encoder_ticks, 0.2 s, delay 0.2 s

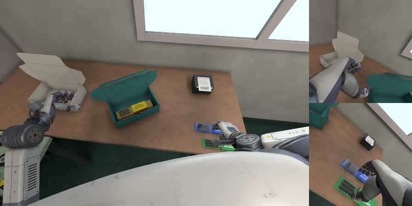R joints -21 91 -52 137 -21 -60 120, 250 -367 84, 0 0 -100, 95 -32 0, 68, tips 15 5 125, 21 88 125, 4 88 125, -12 89 122, -27 88 110. L joints -8 24 7 124 35 -51 53, 519 242 236, 44 -66 -61, -87 -48 -10, 59, tips 16 -10 125, 21 -83 126, 4 -84 126, -13 -84 122, -28 -86 109. Torso joints 770. Base. Head -14 57. Camera 117 -17 718, 52 -13 -84, -24 -97 0
1814,3078,1455,3602,1810,1369,3411,68,15,5,125,21,88,125,4,88,125,-12,89,122,-27,88,110,1955,2318,2127,3462,2443,1464,2646,59,16,-10,125,21,-83,126,4,-84,126,-13,-84,122,-28,-86,109,770,0,0,2048,1887,2699

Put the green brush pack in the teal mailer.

1768,3139,1392,3559,1696,1386,3594,69,15,4,125,21,88,125,4,88,125,-12,89,122,-28,91,108,1955,2318,2127,3461,2443,1464,2646,59,15,-10,125,22,-84,125,4,-84,126,-12,-84,121,-28,-86,109,770,0,0,2048,1887,2699
